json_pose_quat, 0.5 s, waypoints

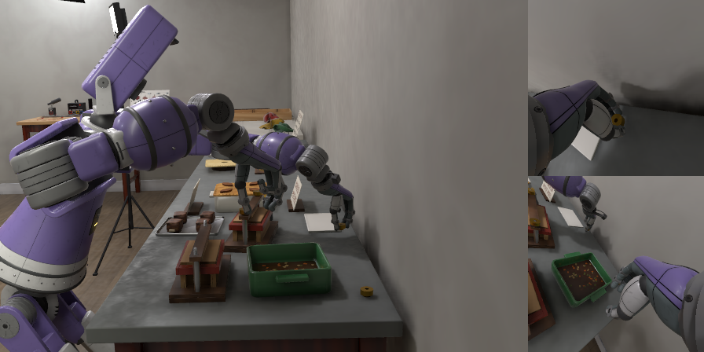R 469 -292 218, 0 0 -100, 85 52 0, 35, tips 15 22 124, 24 72 125, 6 72 125, -10 40 66. L 695 142 42, 0 0 -100, -73 -68 0, 20, tips 15 -29 125, 23 -63 125, 6 -65 126, -10 -40 59. Base. Camera 486 -1320 490, -1 98 -20, 100 0 -3
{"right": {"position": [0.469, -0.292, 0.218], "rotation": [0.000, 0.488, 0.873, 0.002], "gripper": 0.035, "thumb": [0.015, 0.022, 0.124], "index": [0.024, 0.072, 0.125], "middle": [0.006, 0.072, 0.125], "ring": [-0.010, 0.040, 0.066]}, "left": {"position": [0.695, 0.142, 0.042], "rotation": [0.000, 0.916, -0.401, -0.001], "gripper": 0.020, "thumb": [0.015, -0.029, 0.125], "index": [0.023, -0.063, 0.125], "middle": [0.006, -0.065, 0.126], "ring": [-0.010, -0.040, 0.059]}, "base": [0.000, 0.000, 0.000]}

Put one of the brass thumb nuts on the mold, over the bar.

{"right": {"gripper": 0.036, "index": [0.023, 0.072, 0.125]}, "left": {"position": [0.663, 0.126, 0.147], "rotation": [0.004, 0.755, -0.656, -0.002], "gripper": 0.005, "thumb": [0.015, -0.039, 0.122], "index": [0.023, -0.060, 0.124], "middle": [0.006, -0.058, 0.123], "ring": [-0.010, -0.042, 0.056]}}
